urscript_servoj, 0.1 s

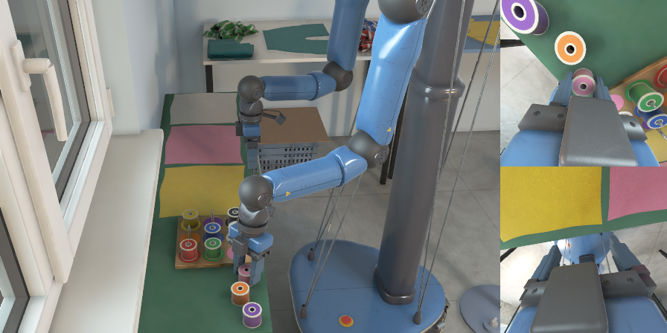R joints -28 -1 104 0 -103 28, 386 -53 816, 0 0 -100, 0 -100 0, 94. L joints 27 1 94 -3 -87 17, 428 404 775, 10 10 -99, 70 -71 0, 41. Torso joints 703. Base. Camera 480 1312 1682, -5 -83 -55, -100 7 0
servoj([-0.4897, -0.0214, 1.8210, -0.0001, -1.7997, 0.4896]) # right
rq_move(0) # right
servoj([0.4707, 0.0250, 1.6353, -0.0467, -1.5259, 0.3051]) # left
rq_move(145) # left
set_torso([0.703])
set_base([0.000, 0.000, 0.0000])

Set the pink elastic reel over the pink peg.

servoj([0.4705, 0.0247, 1.6538, -0.0467, -1.5439, 0.3044]) # left
rq_move(153) # left
set_base([0.000, 0.000, 0.0001])
